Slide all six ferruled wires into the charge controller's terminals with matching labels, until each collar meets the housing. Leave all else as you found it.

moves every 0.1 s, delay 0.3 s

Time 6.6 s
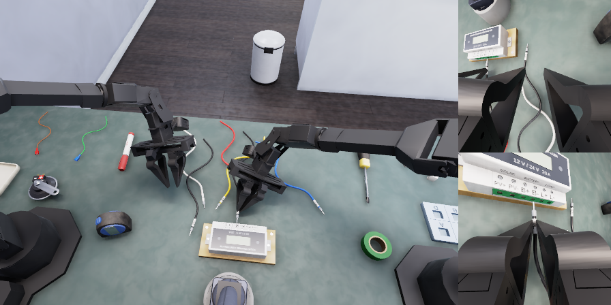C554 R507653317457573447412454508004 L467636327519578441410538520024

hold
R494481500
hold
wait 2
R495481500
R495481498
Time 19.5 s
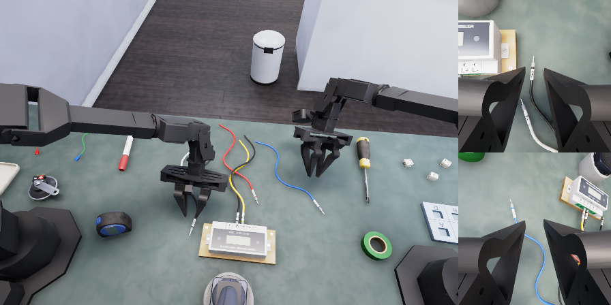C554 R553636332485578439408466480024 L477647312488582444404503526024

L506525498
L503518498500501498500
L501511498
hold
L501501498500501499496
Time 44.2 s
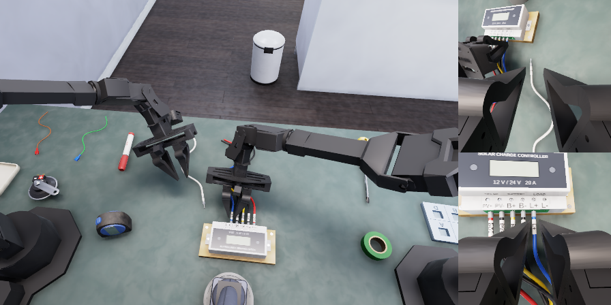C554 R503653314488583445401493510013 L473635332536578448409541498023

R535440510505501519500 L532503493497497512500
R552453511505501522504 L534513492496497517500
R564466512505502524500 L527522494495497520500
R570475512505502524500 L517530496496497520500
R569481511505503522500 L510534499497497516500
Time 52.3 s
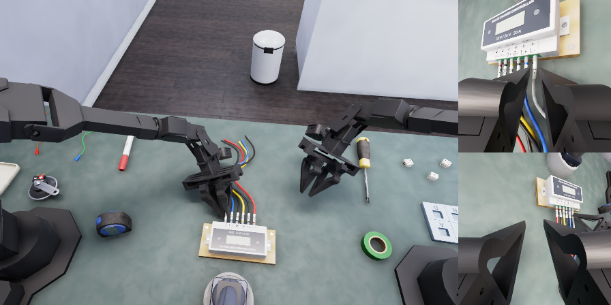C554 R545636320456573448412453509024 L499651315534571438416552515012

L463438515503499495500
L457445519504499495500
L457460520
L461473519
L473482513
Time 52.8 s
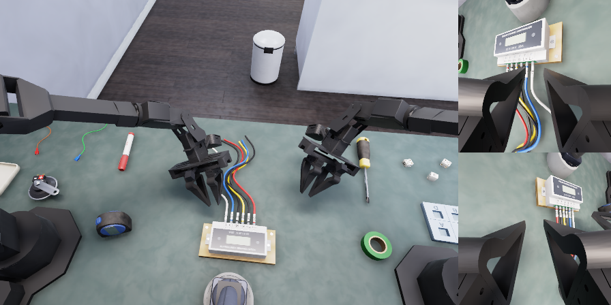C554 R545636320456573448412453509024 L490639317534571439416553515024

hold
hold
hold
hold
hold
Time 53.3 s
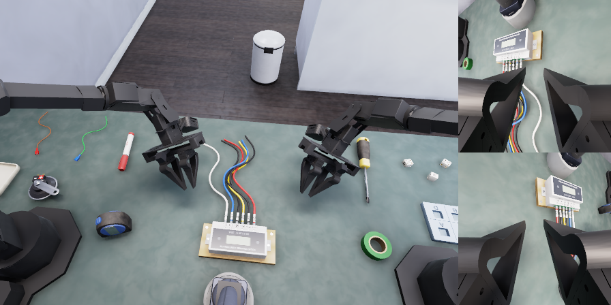C554 R545636320456573448412453509024 L478632324535572440417553515024

hold
hold
hold
hold
hold
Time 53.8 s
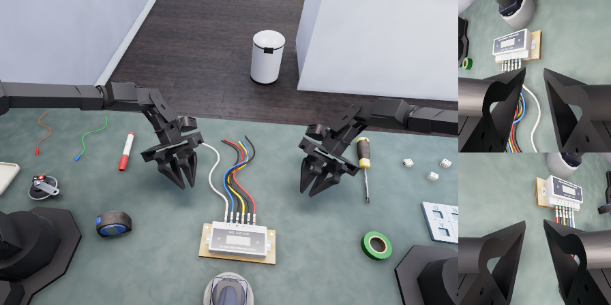C554 R545636320456573448412453509024 L477632324535572440417553515024

hold
hold
hold
hold
hold
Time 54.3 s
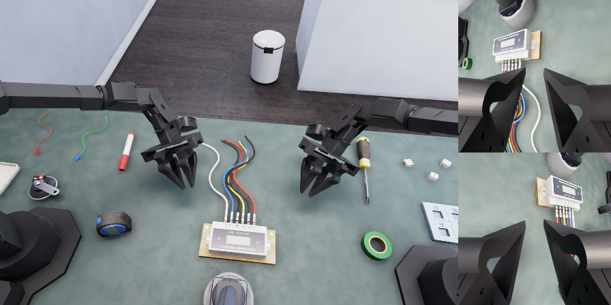C554 R545636320456573448412453509024 L477632324535572440417553515024

done
